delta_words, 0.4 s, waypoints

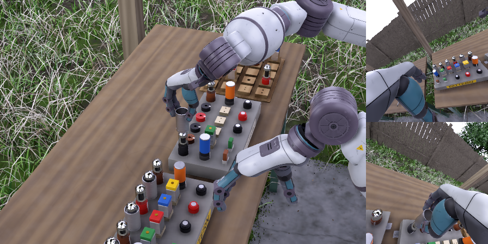R -20 879 1194, -1 100 1, -72 -1 69, 29, tips 21 35 152, 34 83 154, 9 84 154. L 134 754 729, 0 100 0, 100 0 0, 119, tips 22 14 152, 30 -130 154, 6 -130 154. Base. Camera 1062, -1 61 79, 100 2 0

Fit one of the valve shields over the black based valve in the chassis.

R right 2 down 33 tipaway 0 close 15t502522493i498488497m500488496 L right 0 B500500500
